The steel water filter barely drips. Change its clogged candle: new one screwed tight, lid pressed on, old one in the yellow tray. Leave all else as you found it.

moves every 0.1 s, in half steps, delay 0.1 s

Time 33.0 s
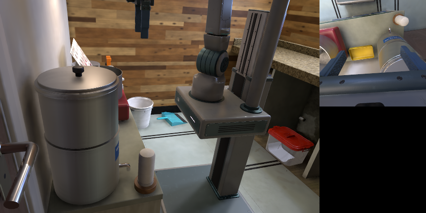C526 R487533427501600501523501403110e554469485

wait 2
R500502500e500490500
Re498478499
Re498470499
Re497468498
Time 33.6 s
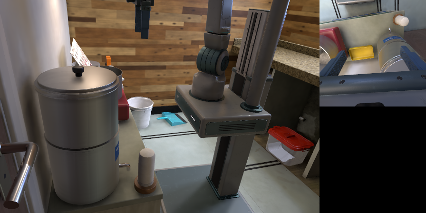C526 R487533427501600501523501403110e554467485

Re497466498
Re497466498
R500498500e497470498
R500498500e497478498
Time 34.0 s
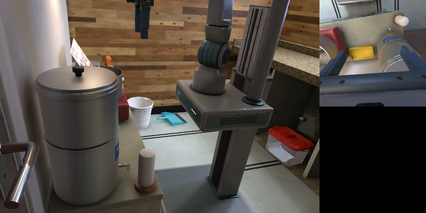C526 R487533427501600501523501403110e553460484

Re498488499
hold
hold
hold
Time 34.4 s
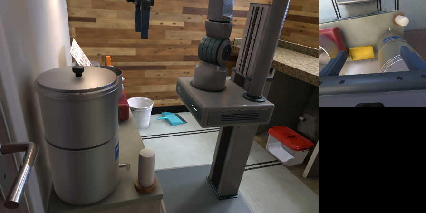C526 R487533428501600501523501403110e553457484

R485498484500498500460
R466500465
R449502445500498500500
R439500435500498500500
